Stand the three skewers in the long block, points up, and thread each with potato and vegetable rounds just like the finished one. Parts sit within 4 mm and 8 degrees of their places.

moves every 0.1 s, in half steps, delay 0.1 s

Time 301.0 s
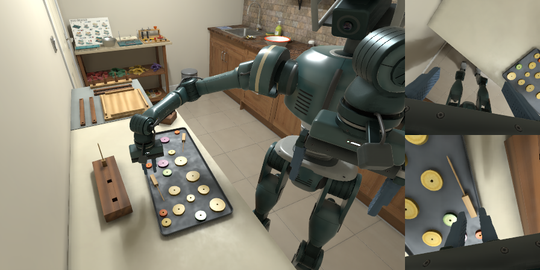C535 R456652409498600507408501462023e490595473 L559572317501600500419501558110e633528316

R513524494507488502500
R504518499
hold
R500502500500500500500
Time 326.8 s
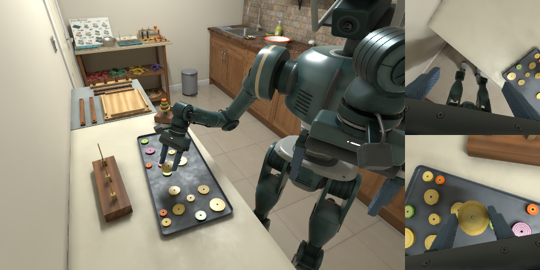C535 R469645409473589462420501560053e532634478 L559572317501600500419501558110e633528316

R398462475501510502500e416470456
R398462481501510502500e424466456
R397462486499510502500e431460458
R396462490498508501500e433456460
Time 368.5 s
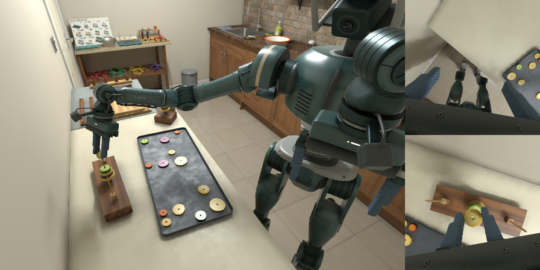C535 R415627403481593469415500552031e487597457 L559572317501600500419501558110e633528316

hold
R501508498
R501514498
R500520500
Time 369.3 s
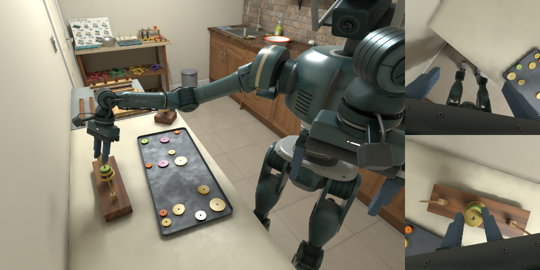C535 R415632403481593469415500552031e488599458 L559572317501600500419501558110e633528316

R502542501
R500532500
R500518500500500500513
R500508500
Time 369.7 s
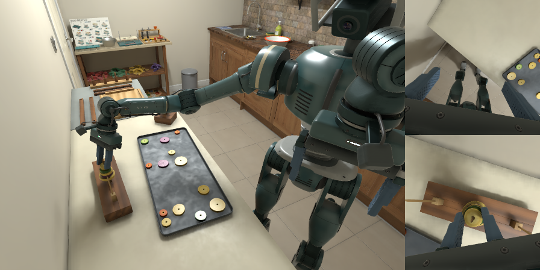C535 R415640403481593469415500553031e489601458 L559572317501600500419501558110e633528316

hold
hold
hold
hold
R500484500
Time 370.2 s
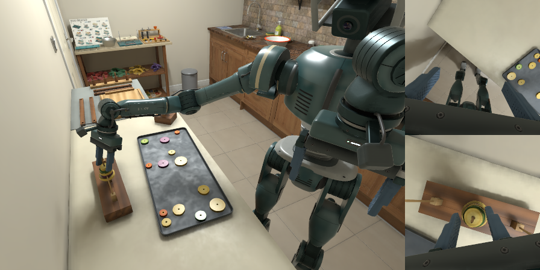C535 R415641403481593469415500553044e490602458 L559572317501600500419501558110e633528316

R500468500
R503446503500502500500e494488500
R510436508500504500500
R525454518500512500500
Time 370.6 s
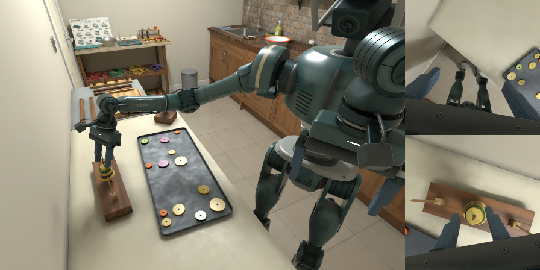C535 R416635403481593469415500553044e489600458 L559572317501600500419501558110e633528316

R541490530500518500500
R555526543500524500500
R563546552499528498492e548538580
R567556557499528498500e557542576
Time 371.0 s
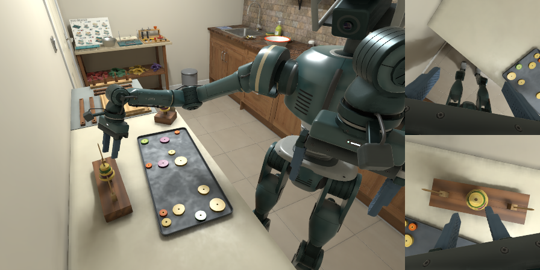C535 R423631409477593472422500563044e492602469 L559572317501600500419500558110e633528316

R563558560499528498500e564544568
R561560565500530500500e568542561
R557560568500530500500e572542553
R551556567502528499500e572538545
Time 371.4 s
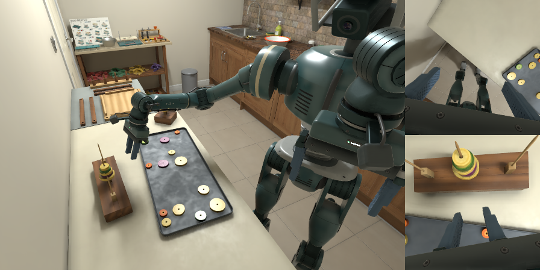C535 R437643422472593476437501578036e506611484 L559572317501600500419500558110e633528316

R543552561502524499500
R527546540502516499500
R513538519500508500500
R503520505
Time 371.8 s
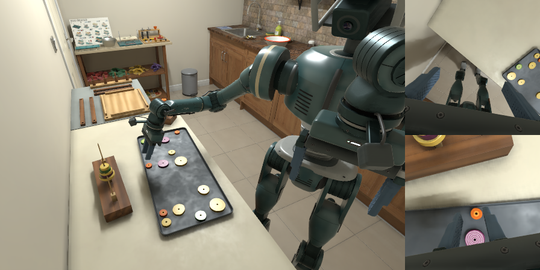C535 R446654434468593482452500588036e519618492 L559572317501600500419500558110e633528316

hold
hold
R498510499
R498524499
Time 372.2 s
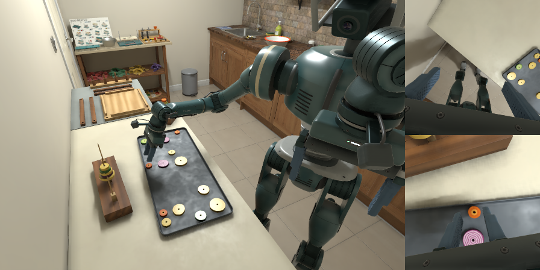C535 R446656434467593482453501588036e521619492 L559572317501600500419501558110e633528316

R500540500
R500550500502500499497
R501544502
R500528500500500500500
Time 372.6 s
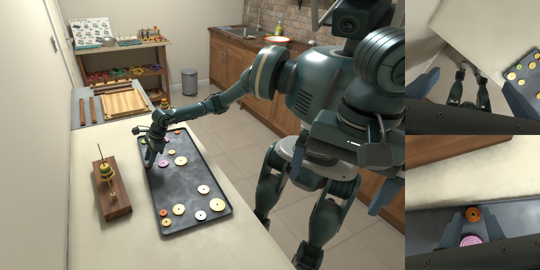C535 R446665434468593483453500588036e522620491 L559572317501600500419501558110e633528316

hold
R500504500
hold
R500500500500500500497
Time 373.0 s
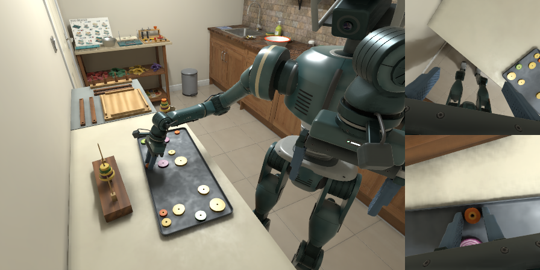C535 R446668434468593482453500588033e522621491 L559572317501600500419501558110e633528316

hold
R500500500500500500497
R500500500
R500500500500500500497
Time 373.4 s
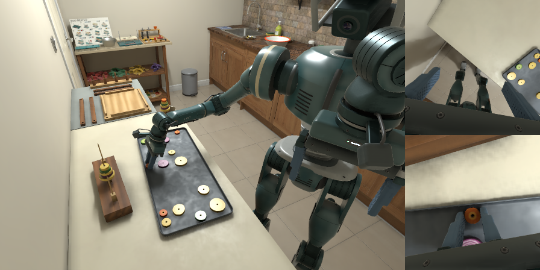C535 R446668434468593482453500588027e522621491 L559572317501600500419501558110e633528316

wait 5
R500484500
R498462499
R487434491
R476416479e457478485
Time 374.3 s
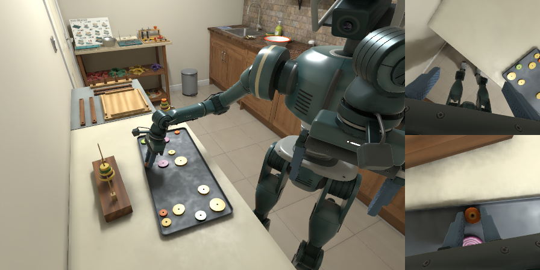C535 R446664434468593482453500588027e522620491 L559572317501600500419501558110e633528316

R454416460
R438428446
R430434440
R431434435e426462433
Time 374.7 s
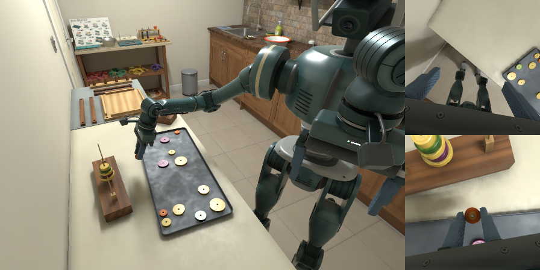C535 R437648427468593483453500588027e509614485 L559572317501600500419501558110e633528316

R435434434e434464422
R438436431e442464414
R441438435e451464416
R451448441e461466421
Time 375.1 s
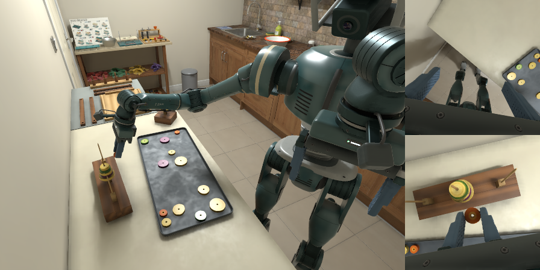C535 R423634413468593483453500588027e495606469 L559572317501600500419501558110e633528316

R466470459e477478444
R483492475
R493502489
hold
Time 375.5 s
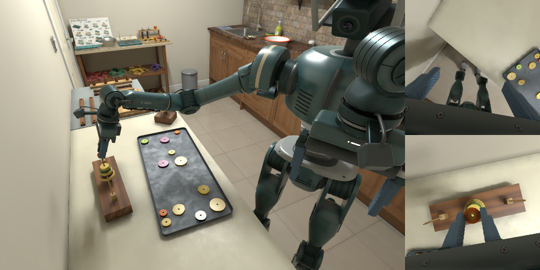C535 R416627404468593483453499588027e489601457 L559572317501600500419501558110e633528316

hold
hold
R498508501
R499516502
R501522502
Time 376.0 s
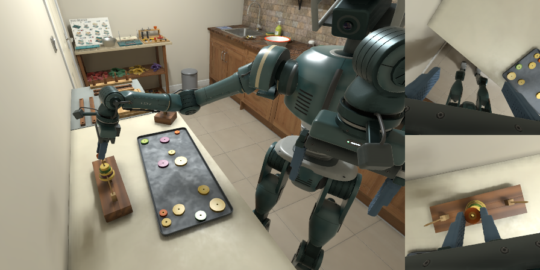C535 R415628403467593483452500588027e489601457 L559572317501600500419501558110e633528316

R500524500
R500534500
R500540500
R501534502
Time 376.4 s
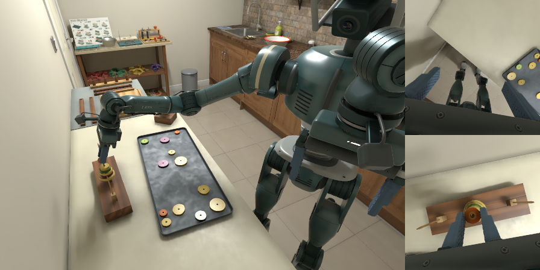C535 R415633404467593483452500588027e490603458 L559572317501600500419500558110e633528316

R500520500500500500513
R500510500
hold
R500500500
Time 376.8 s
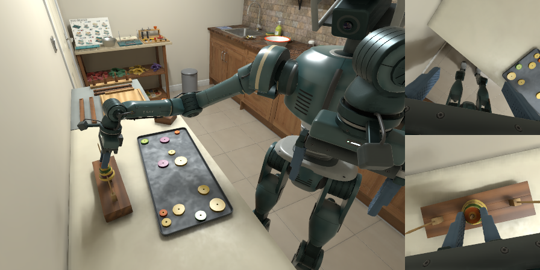C535 R415639404467593483452500588027e491605458 L559572317501600500419501558110e633528316

hold
hold
hold
hold
R500484500500500500529
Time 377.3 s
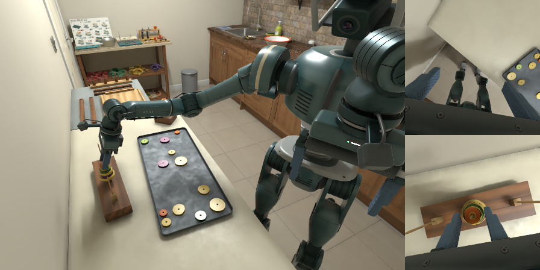C535 R415639404467593483452500588040e491605458 L559572317501600500419501558110e633528316

R502466499
R512446497500498500500
R525440493499496498500
R552462486499490498500e505506511
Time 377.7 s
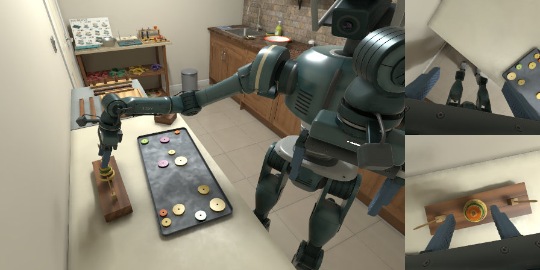C535 R416632403468593483452500588067e490603458 L559572317501600500419501558110e633528316

R579496477501486498500
R598520472501482498500
R604528470501480498500
R606532472501480498500e527536524
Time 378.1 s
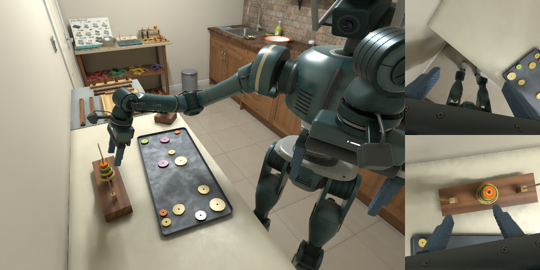C535 R431629399470593480444500583069e493606463 L559572317501600500419501558110e633528316

R608532469503480495500e527536518
R606532472501480496500e527532516
R605530474501480498500e527528516
R607532476501480498500e528528511
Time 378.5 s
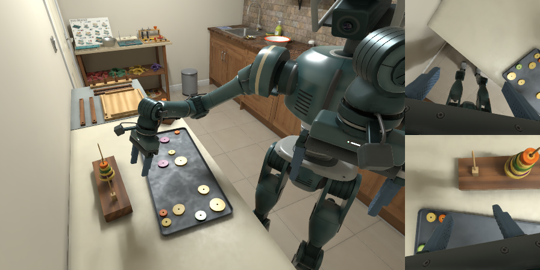C535 R454635394475594477433500574069e499613468 L559572317501600500419501558110e633528316

R607530476501480498500e519512516
R606530480503480497500e509502520
R607530482503480497500e510506514
R609532483501480498500e519520503
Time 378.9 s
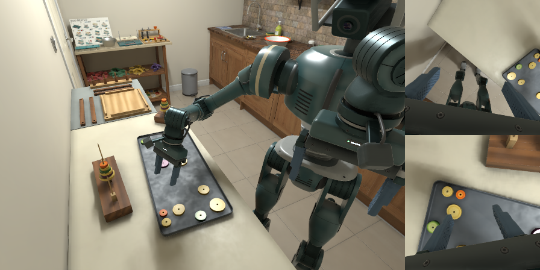C535 R476641389480595475423500563069e503616471 L559572317501600500419501558110e633528316

R607530484501480498500
R608530486503480497500
R606528485501482498500e514516490
R600528486501482498500e505510488
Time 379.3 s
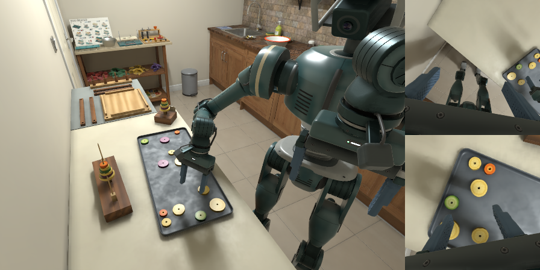C535 R499647386485595474414500551069e507621471 L559572317501600500419501558110e633528316

R590528489501484498500e510514485
R560530492501488498500
R528530497
R510522499
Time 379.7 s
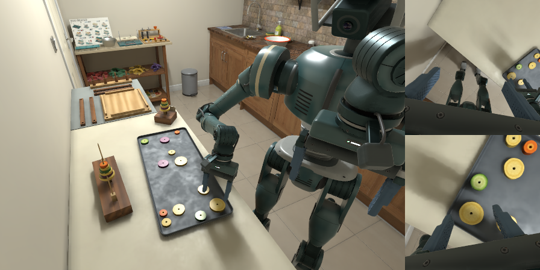C535 R518653384489596473409501542069e509623468 L559572317501600500419501558110e633528316

R502508499
hold
hold
R500510500
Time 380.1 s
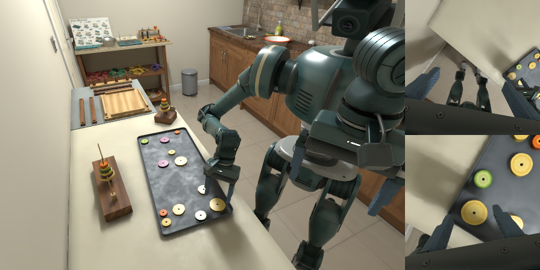C535 R519656383489596473409501541069e510624469 L559572317501600500419501558110e633528316

R500524500
R500540500
R500548500500500500497
R500542500
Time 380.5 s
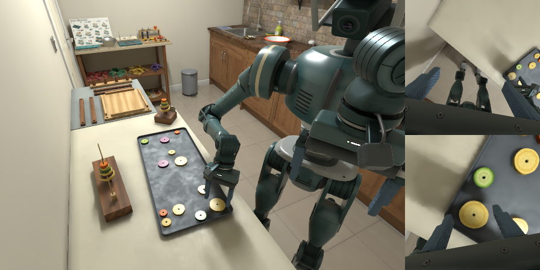C535 R519662383489596474409501541069e511625470 L559572317501600500419501558110e633528316

R500528500500500500497
R500514500
R500504500500500500497
hold
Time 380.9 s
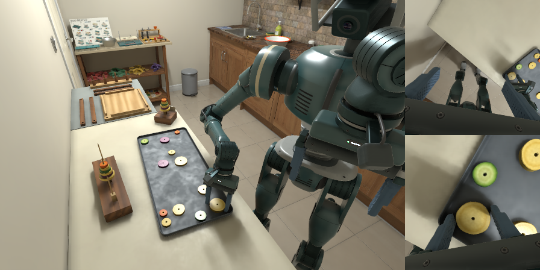C535 R519667383489596474409501541060e513625471 L559572317501600500419501558110e633528316

R500498500500500500497
hold
R500500500500500500497
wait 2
R500500500500500500497
hold
